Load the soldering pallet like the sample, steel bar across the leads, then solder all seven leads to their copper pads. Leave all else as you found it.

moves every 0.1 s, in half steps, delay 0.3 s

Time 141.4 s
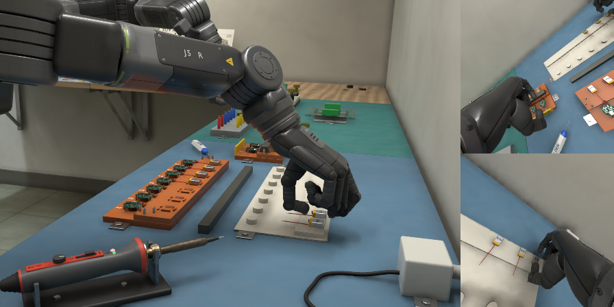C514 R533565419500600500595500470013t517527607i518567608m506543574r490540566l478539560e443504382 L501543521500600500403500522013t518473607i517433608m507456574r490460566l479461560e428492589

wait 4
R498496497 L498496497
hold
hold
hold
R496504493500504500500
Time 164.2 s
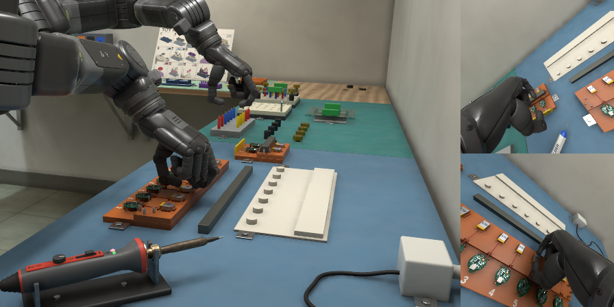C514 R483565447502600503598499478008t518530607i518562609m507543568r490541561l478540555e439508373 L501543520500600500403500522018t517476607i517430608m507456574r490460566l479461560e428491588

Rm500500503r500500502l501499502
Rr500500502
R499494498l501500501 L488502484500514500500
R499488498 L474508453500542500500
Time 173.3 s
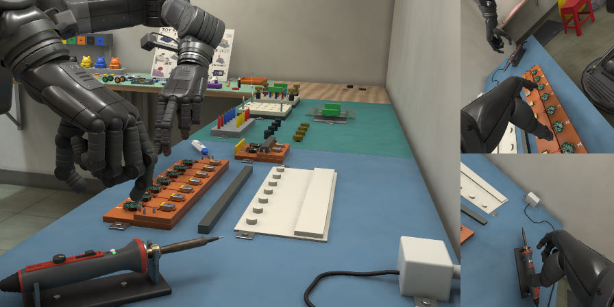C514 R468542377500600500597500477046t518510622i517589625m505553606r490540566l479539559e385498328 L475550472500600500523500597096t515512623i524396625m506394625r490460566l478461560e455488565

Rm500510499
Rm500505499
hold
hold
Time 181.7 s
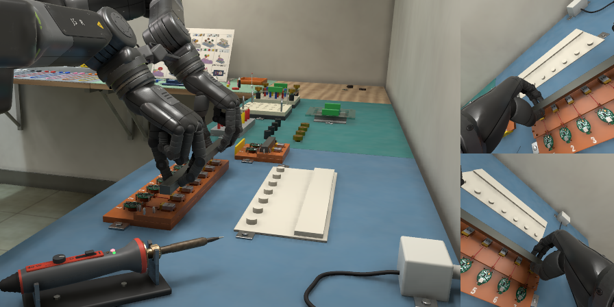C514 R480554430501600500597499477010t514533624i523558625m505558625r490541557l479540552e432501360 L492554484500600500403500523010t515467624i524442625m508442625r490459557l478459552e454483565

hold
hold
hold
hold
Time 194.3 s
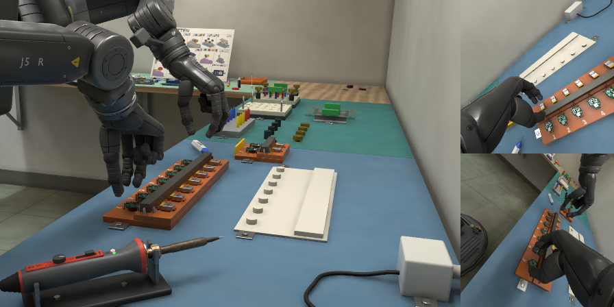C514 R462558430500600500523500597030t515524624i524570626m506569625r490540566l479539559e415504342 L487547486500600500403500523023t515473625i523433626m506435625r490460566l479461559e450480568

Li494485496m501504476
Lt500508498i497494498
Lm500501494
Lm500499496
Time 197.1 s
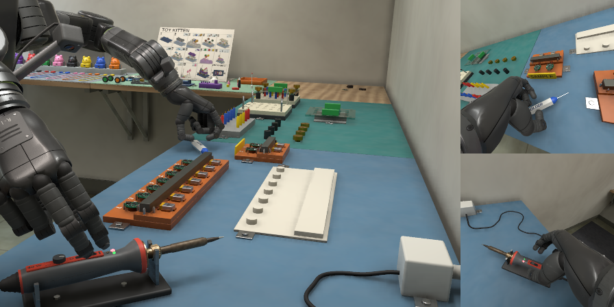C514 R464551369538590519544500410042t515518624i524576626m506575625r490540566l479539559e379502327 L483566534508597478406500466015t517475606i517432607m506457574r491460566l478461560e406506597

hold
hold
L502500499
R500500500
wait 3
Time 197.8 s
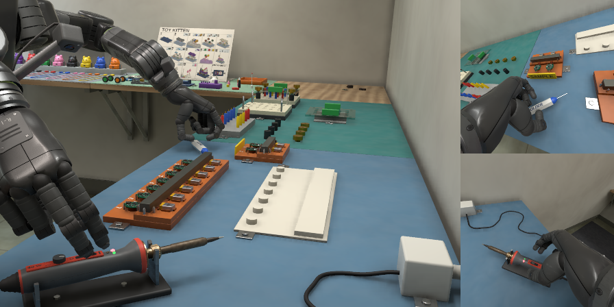C514 R464551369538591519545500410042t515518624i524576626m506575625r490540566l479539559e379502327 L483566534508597478406500466015t517475606i517432607m506457574r491460566l478461560e406505597

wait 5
R508518502 L501508497
R516536505500498500500 L504518495
R517540506 L504520495
R514532504 L504514495
R509520504 L500510496
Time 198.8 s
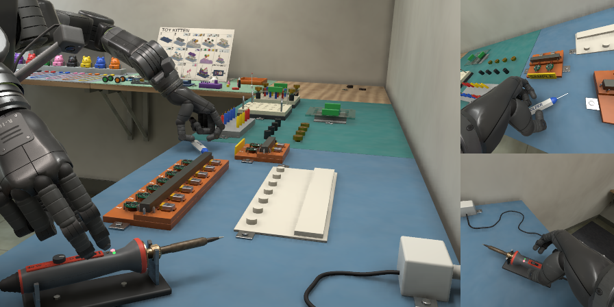C514 R465552369538590519545500410042t515518624i524576626m506575625r490540566l479539559e380503327 L484566534508597478406500466015t517475606i517432607m506457574r491460566l478461560e407505597

R506512503t500503500i500497500m500497500 L498508497t500497500i500502500
R501506502t500505500i500494500m500495500 L499506498t500495500i500504500
hold
Rt500504500i500494500m500495500 Lt501497500i501504500
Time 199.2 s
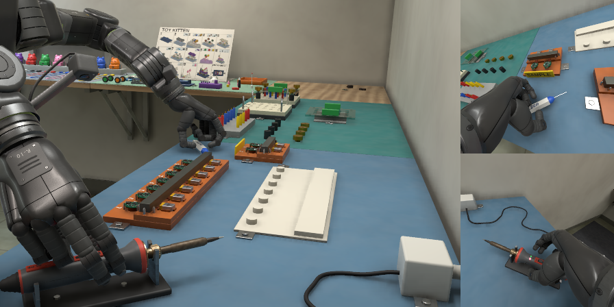C514 R468559370538591519546500411042t515518624i524576626m506575625r490540566l479539559e384505328 L484570533508597478406500466015t517475606i517432607m506457574r491460566l478461560e409504596

R499498498t500503500i500494500m500495500 Li501504500
Rt500503500i500494500m500495500 Lt500503500i500504501
Rt500503500i500494500m500495500 Lt500504500i500504501
Rt500503500i500494500m500495500 Li500505500
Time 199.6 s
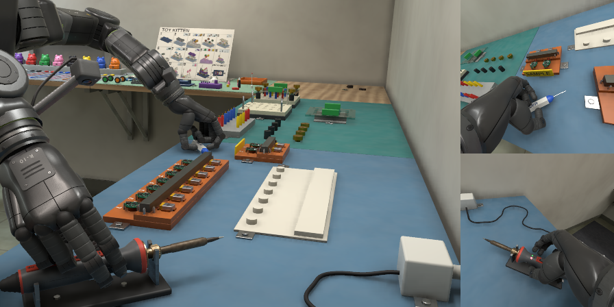C514 R468560371538591519545500411031t515523624i524569626m506570625r490540566l479539559e384506328 L484571533508597478406500466009t517470606i518436607m506457574r491460566l478461560e410504596

Rt500504500i500494500m500495500 Lt500499500i500501499
Rt500499500i499499499m500495500 Lt500496499i500502498m500500499r499500499l501500499
Rt500505499i499496499m500498499 Lt500495498i500502498m500500497r500500497l501500497
Rt501515496i498492497m500495497r500501498l500500498 Lt500497499r500500497
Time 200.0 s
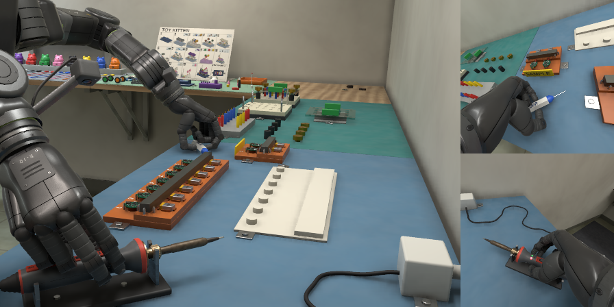C514 R468560371538591519545500411022t515526624i524562626m506563625r490540566l479539559e384506328 L484571533508597478406500466010t517473606i518440608m506457574r491460566l478461560e410504596

Rt503525492i498488496m499492495r500500497l501500497 Lm500500497r500500497l500500497
Rt503527491i498487495m499490495 Li500503499m500500497r500500497l500500498
R500496500i498486495m499489495r500500497l501501497 L500496500m500500497l500500498
R500488500r500500497 L500488500m500500497r500499498l500499498
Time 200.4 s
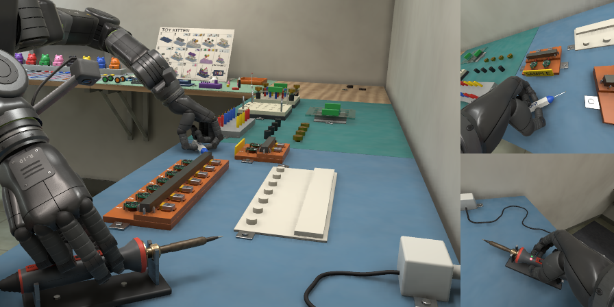C514 R468560371538591519545500411020t515526624i524560626m507561625r490540565l478539559e384506328 L484571533508597478406500466006t517470606i518441607m506457572r490460564l479461557e410504596

R499476503l500500498 L500478500m500499498
R501460513500494504500r500500497l500500498 L497464499t500498499i500503499
R505448529499488507500e522474506 L497454499r499499499l500500499
R509446557498480513500r500501497l500501498 L499442494504504503500t500498499i501504499m500500499
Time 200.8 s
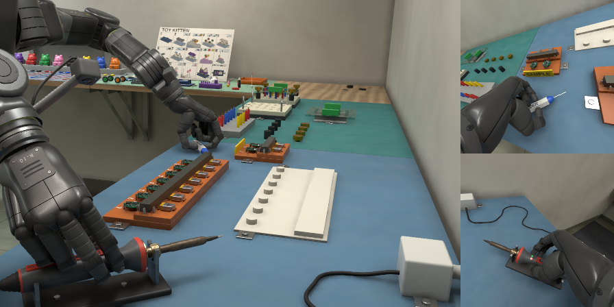C514 R468559371538591519545500411018t515527624i524560626m506561625r491540561l479540555e384506328 L485570533508597478406500466005t517470606i518441607m506457568r491460561l479460555e410504596

R514450582499472519500 L503434485508514507500
R517460600499466523500 L506436462524532514500
R521466607498464524500r499501499l500501499e595468543 L511448441536548519500r500499499
R521474612495462524500e598466553 L510472423545556518500e620450449
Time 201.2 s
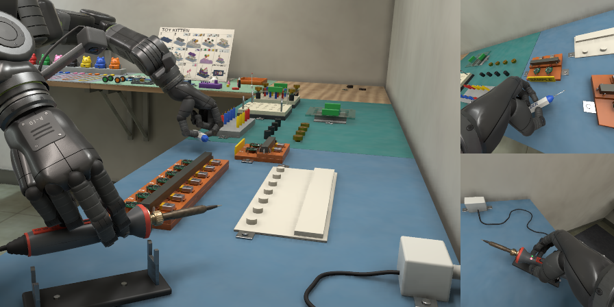C514 R469551377532592521552502415018t514527624i524560626m506561625r491540558l479540553e388501329 L484562532508597478406500467005t518469606i518441608m506456567r490459559l478460554e408504596

R520478613493462525500e600468563 L506496421547556515500e622454436
R518482614492462523500r500501499e597472574 L499520420543550511500
R517484616490462524500 L495530430535540506500
R518486618489462522500 L495524455520524503500
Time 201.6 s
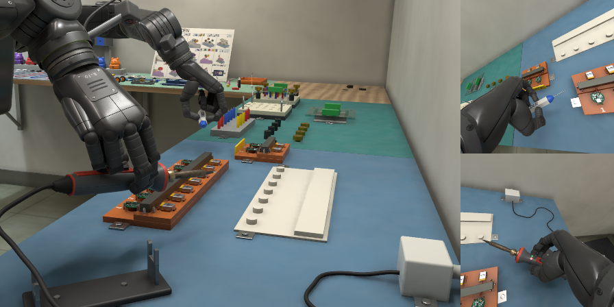C514 R472544398510596524570510430018t514527624i524560626m506561625r490542557l478542551e407496337 L486552523494600500400494494005t518469606i519441608m507456566r490458559l478460553e425496591

R516492619489462522500 L495510482
R517494616487462519500
R516496619487462519500e566484614 L497496499499500498500
R517500616486464517500e559488621
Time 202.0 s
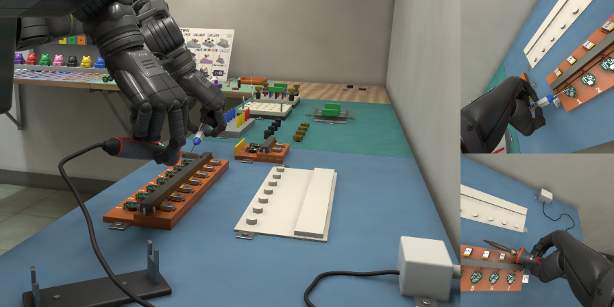C514 R476541422488598518584520449018t515527624i524560626m506561625r490542556l478542551e426491354 L486557510492596527403486520005t518469606i519441608m507456566r490458558l478460553e444490577

R516504610485466515500e547494620
R513510596486472512500e534500609
R510514579491478508500e523504595 L497496499
R505510545496488505500
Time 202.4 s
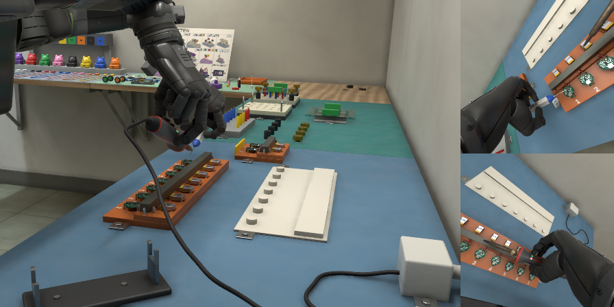C514 R479541445471596503591528470018t515527624i524560626m506561625r490542556l478542551e440488377 L485557510492596527403486521005t518469606i519441608m507456566r490458558l478460553e444491577

Li501505497
hold
R498498497
hold
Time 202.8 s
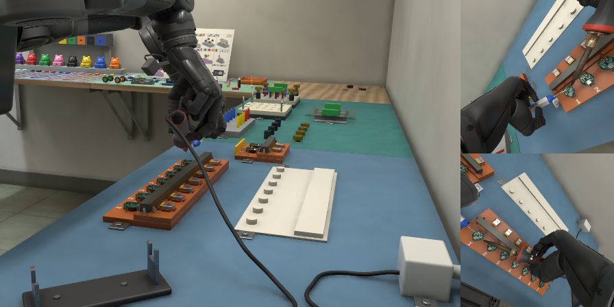C514 R481544461465593490593533483018t514527624i524560626m506561625r490542556l478542551e445488395 L486557510492596527403486521005t518469606i519441608m507456566r490458558l478460553e444490577

hold
hold
hold
Lt499499500i500504498
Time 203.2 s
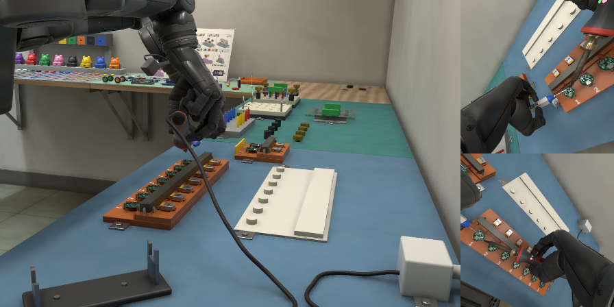C514 R481544461465593491593533483018t514527624i524560626m506561625r490542556l478542551e445489395 L486557510492596527403486521005t518469606i519442608m507456566r490458558l478460553e444490577

Lt499500500i500503498m500500501r500500501
Ll501500501
Lr500501501
Lt500499499m500500501
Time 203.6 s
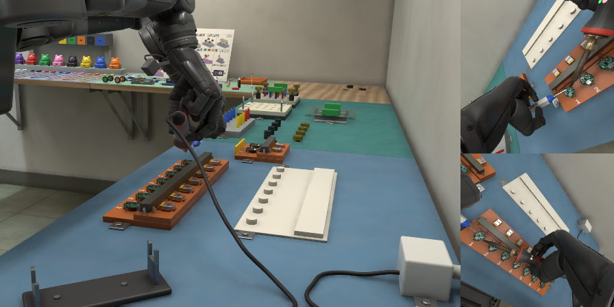C514 R481544461465593491593533483018t514527624i524560626m506561625r490542556l478542551e445489395 L486557510492596527403486521005t518469607i519442608m507456566r490458559l478460553e444490577

hold
hold
R496496497
L496496497
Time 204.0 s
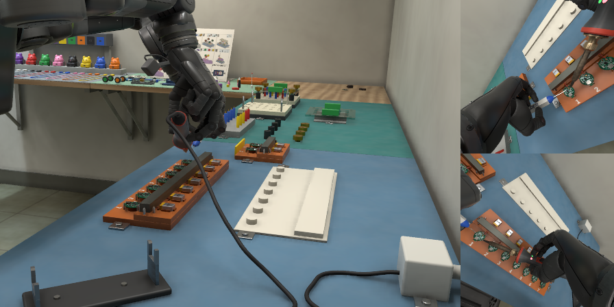C514 R481544461465593491593533483018t514527624i524560626m506561625r490542556l478542551e445489395 L486557510492596527403486521005t518469607i518442608m507456567r490459560l479460554e444490577

hold
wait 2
R502502499 L500506496
R507510501 L501514490
R510514501
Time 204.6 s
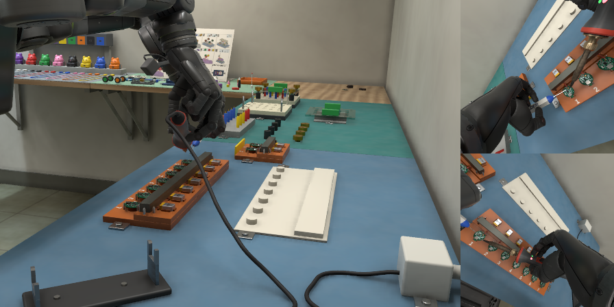C514 R481544461465593491593533483018t514527624i524560626m506561625r490542556l478542551e445489395 L485557510492596527403486521005t518469607i518442608m507456567r490459560l479460554e444490577

R508512502 L500502496
R503506501499500498500
hold
hold
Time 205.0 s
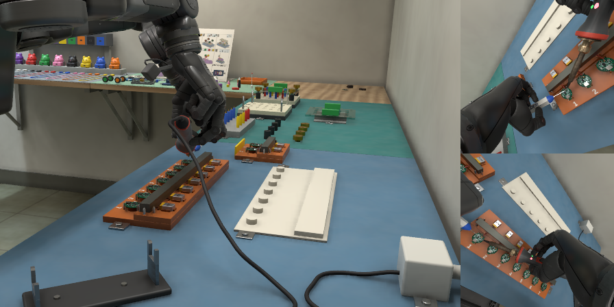C514 R483546461465593491593533483018t515527624i524560626m506561625r490542556l478542551e446490396 L486559509492596527403486521005t518469607i518442608m507456567r490459560l479460554e446491576

hold
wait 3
R499502498 L500500500
R499506498 L501502502
R499508498
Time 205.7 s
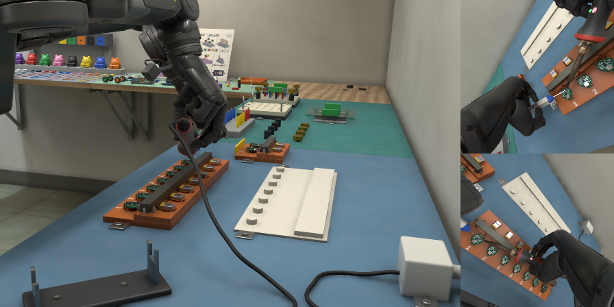C514 R483547462465593491593533483018t515527624i524560626m506561625r490542556l478542551e446490397 L486559509492596527403486521005t518469607i518442608m507456567r490459560l479460554e446491576

R499504498
R498504497
R497502495
hold
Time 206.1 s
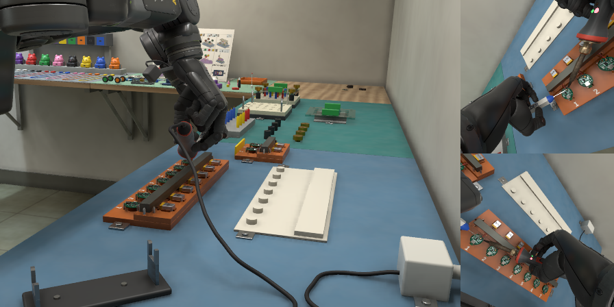C514 R483548462465593490593533483018t515527624i524560626m506561625r490542556l478542551e446491397 L486560509492596527403486521005t518469607i518442608m507456567r490459560l479460554e445491576

hold
hold
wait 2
L496500497
L498502497
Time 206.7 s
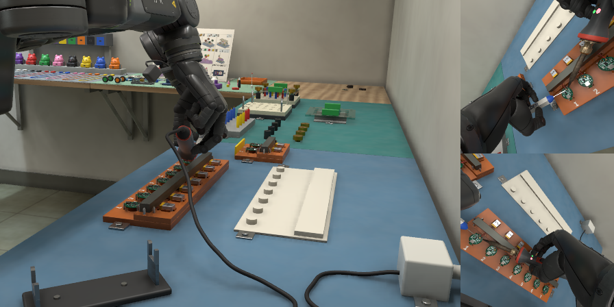C514 R483549461465593491593533483018t515527624i524560626m506561625r490542556l478542551e446492396 L486559509492596527403486521005t518469607i518442608m507456567r490459560l479460554e445491576

L498504497
L497502499
L498500501
R497498499
Rm500490496r500501500 L497500499
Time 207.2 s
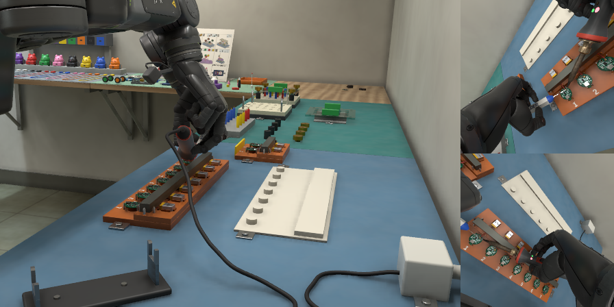C514 R483549461465593491593533483018t515527624i524560626m506561625r490542556l478542551e446492396 L486560509492596527403486521005t518469607i518442608m507456567r490459560l479460554e446492576

hold
hold
hold
hold
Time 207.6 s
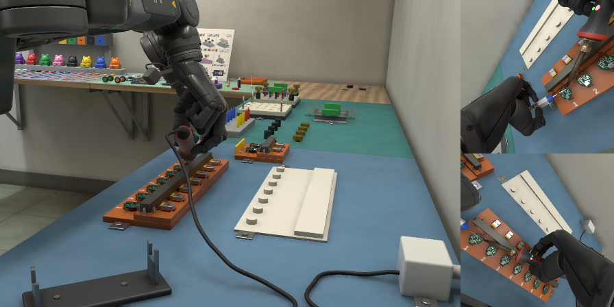C514 R483549461466593491593533483018t515528624i524560626m507561625r490543556l478542551e446492396 L486561509492596527403486521005t518469607i518442608m507456567r490459560l479460554e446492576

hold
hold
R499494498 L499492498
R499492498 L499488498
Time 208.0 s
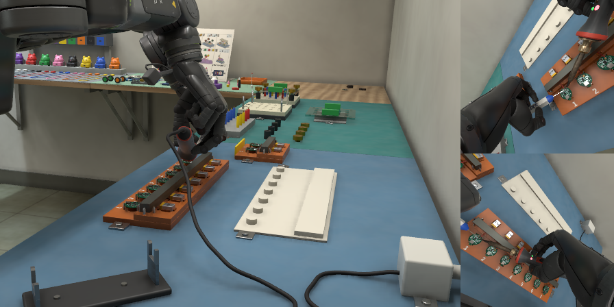C514 R483549461465593491593533483018t515528624i524560626m507561625r490543556l478542551e446492396 L486561509492596527403486521005t518469607i518442608m507456567r490459560l479460554e446492576

R496486497 L499488498
R496484493 L498490497
R492480477 L493488479
R487484461 L485486458
R483492450 L482494444
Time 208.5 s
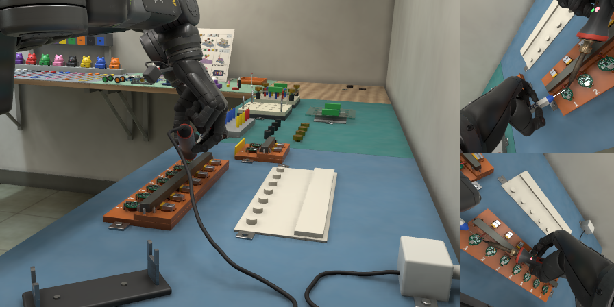C514 R483548461465593491593533483018t515528624i524560626m507561625r490543556l478542551e446491396 L486560509492596527403486521005t518469607i518442608m507456567r490459560l479460554e446491576

R484500451e489496456 L483504445
R490502469 L489506465
hold
hold
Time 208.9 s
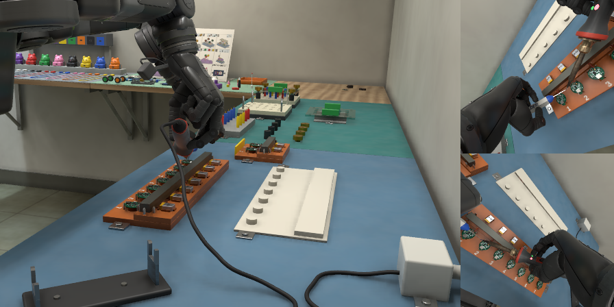C514 R481546455466593491593532483018t515528624i524560626m507561625r490543556l478542551e444490390 L484558503492596527403486521005t518469607i518442608m507456567r490459560l479460554e450490571

hold
hold
R498498497t504525491m499489495
hold
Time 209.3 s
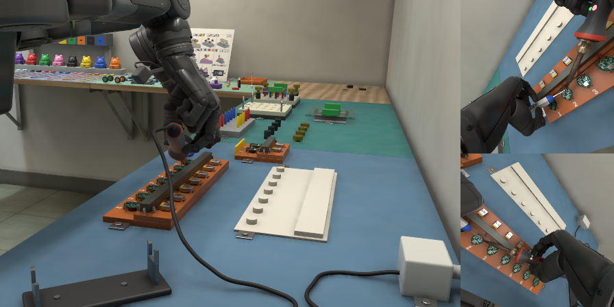C514 R480546451466593491593533483018t515528624i524560626m507561625r490543556l478542551e443490386 L483559498492596527403486521005t518469607i518442608m507456567r490459560l479460554e453490567

hold
hold
hold
R498504497 L497498499
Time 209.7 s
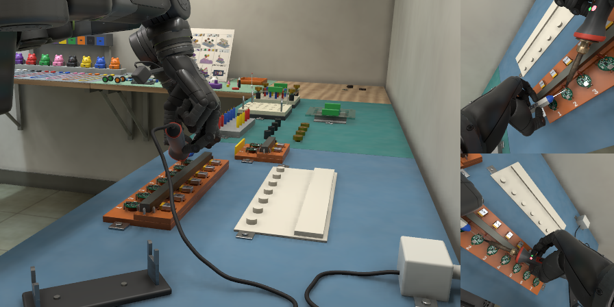C514 R480546451465593491593533483018t515528624i524560626m507561625r490543556l478542551e443490386 L483559498492596527403486521005t518469607i518442608m507456567r490459560l479460554e454490567

R499512494 L498500501
R499512494
R498506497
R498504497 L497498499
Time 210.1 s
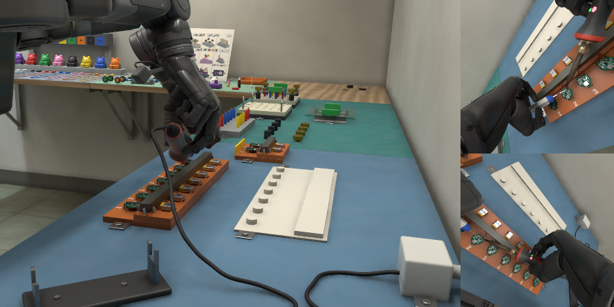C514 R480547451465593490593533483018t516528624i524560626m507561625r490543556l478542551e443490386 L483559498492596527403486521005t518469607i518442608m507456567r490459560l479460554e453490567

R498504497
hold
hold
hold
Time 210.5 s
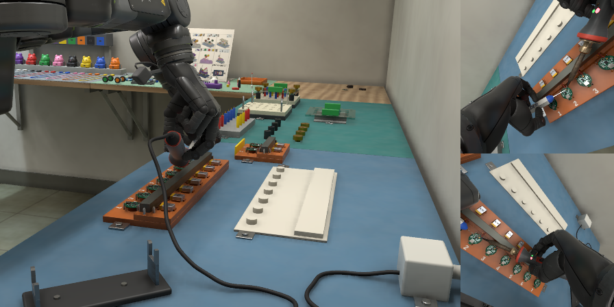C514 R480549450465593491593533483018t515528624i524560626m507561625r490543556l478542551e443491385 L483560499492596527403486521005t518469607i518442608m507456567r490459560l479460554e453490567

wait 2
L499500498
L499502498
L499502498
L499500498
L497500499
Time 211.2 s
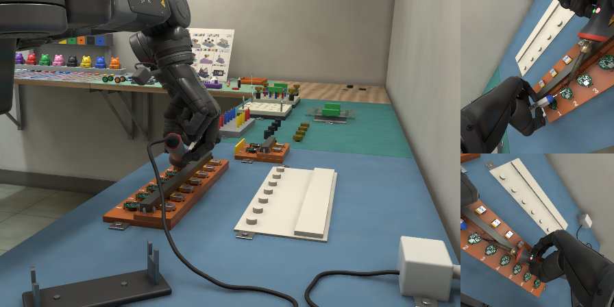C514 R480550450465593491593533483018t515528624i524560626m507561625r490543556l478542551e443492385 L483560499492596527403486521005t518469607i518442608m507456567r490459560l479460554e453490567

L497500499
hold
hold
L498498501
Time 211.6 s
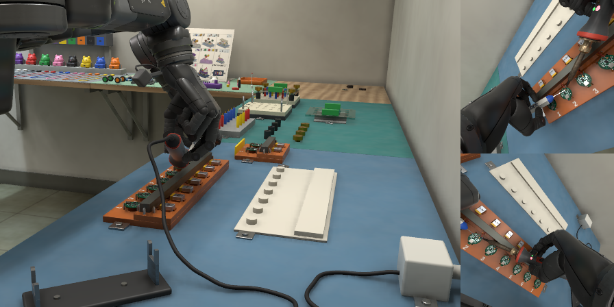C514 R480550450465593491593533483018t515528624i524560626m507561625r490543556l478542551e443492385 L483561499492596527403486521005t518469607i518442608m507456567r490459560l479460554e453491567

hold
hold
hold
L498498497
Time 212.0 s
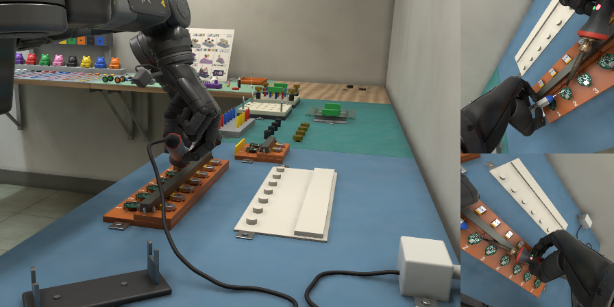C514 R480550450465593491593533483018t515528624i524560626m507561625r490543556l478542551e443492385 L484561499492596527403486521005t518469607i518442608m507456567r490459560l479460554e453491567

hold
hold
hold
hold
